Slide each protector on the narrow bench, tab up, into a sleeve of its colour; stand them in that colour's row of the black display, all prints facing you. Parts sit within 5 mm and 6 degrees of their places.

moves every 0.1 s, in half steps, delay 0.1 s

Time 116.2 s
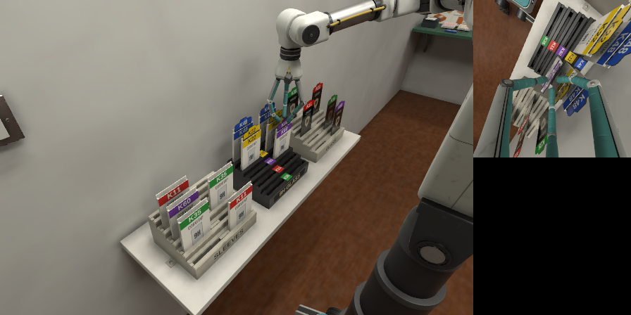C537 R542614462502600501422501563021t500483699i514509699m485508699e632522462

R585456564e582480481
R601482576498502499500
R607498581498502499500
R610506583497502498500
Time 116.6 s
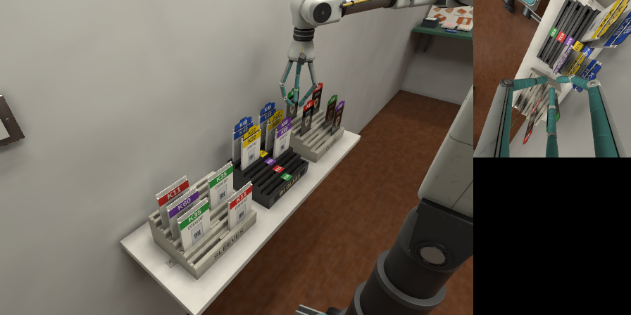C537 R555607473502600500423501563021t500483699i514509699m485508700e645519458

R610510583
R610512583
R610514583500500497500
R611516581
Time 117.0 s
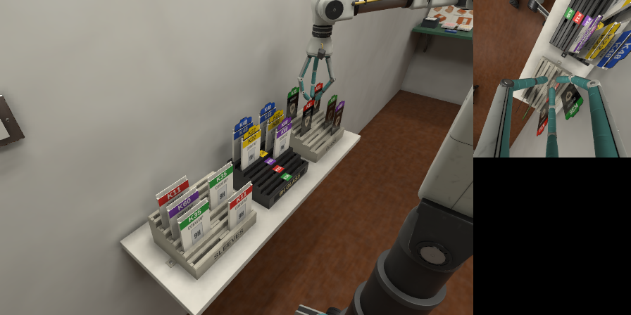C537 R572609486502600498423503564021t500483699i514509699m485508700e656520454

R609518582500502497500
R607522581
R607526581
R600532573
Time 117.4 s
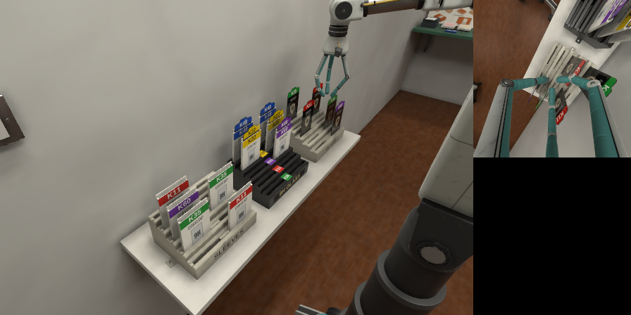C537 R590613500503600497423504564021t500483699i514509699m485508700e663521450

R589534565
R567538548
R543536530
R522528514
